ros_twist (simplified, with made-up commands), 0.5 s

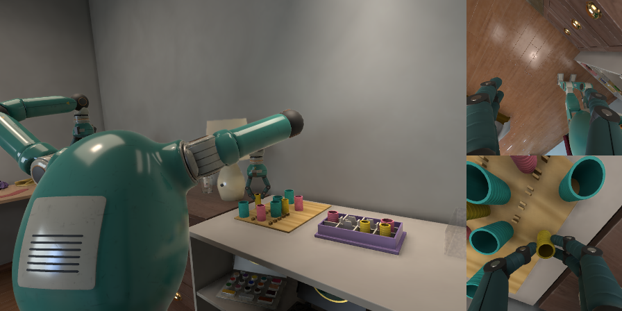R 525 -335 70, 0 2 -100, 0 100 2, 19, tips 0 -18 145, 12 17 146, -12 18 146. L 376 379 300, 0 0 -100, 0 -100 0, 126, tips 0 75 145, 12 -74 147, -12 -74 147. Base. Camera -668 -456 404, 98 18 -12, 17 -98 -7

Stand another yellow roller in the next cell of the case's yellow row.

right_twist: {linear: {x: -0.110, y: -0.114, z: 0.135}, angular: {x: 0.00, y: 0.00, z: 0.00}}
right_gripper: {position: 0.004}
right_thumb: {thumb_x: 0.000, thumb_y: 0.000, thumb_z: 0.000}
right_index: {index_x: 0.000, index_y: 0.000, index_z: 0.000}
right_middle: {middle_x: 0.000, middle_y: 0.000, middle_z: 0.000}
left_twist: {linear: {x: 0.000, y: 0.000, z: 0.000}, angular: {x: 0.00, y: 0.00, z: 0.00}}
left_gripper: {position: 0.126}
left_thumb: {thumb_x: 0.000, thumb_y: 0.000, thumb_z: 0.000}
left_index: {index_x: 0.000, index_y: 0.000, index_z: 0.000}
left_middle: {middle_x: 0.000, middle_y: 0.000, middle_z: 0.000}
cmd_vel: {linear: {x: 0.000, y: 0.000}, angular: {z: 0.000}}
